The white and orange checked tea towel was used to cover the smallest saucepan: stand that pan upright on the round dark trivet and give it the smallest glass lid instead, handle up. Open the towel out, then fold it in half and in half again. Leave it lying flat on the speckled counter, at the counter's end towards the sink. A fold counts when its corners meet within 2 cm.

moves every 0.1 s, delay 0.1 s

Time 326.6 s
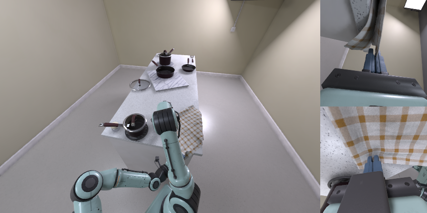C543 R498676370484598486566500425005e502578315 L534672319580511560509401507005e428622272

hold
R500500500 L500500500
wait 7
R500495500500500500506
R500490500500500500511 L500500501
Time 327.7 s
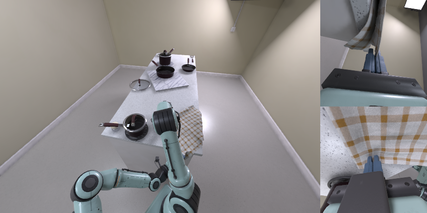C543 R498676370484598486566500425005e502578315 L534672319580511559509401507005e428622272

R499486498 L502496503
R498486495 L504492505
R496489491 L506487508
R495492488 L508484510
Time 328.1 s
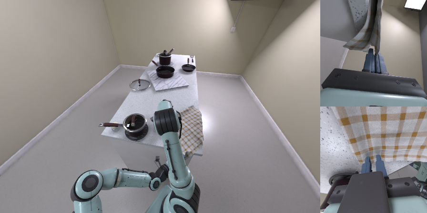C543 R498672369484598486566500425016e504575312 L535671320580511559509401507005e429620272

R494495487 L509481512
R494497486 L511481512
R494497486 L510480512
R495497486 L510481511
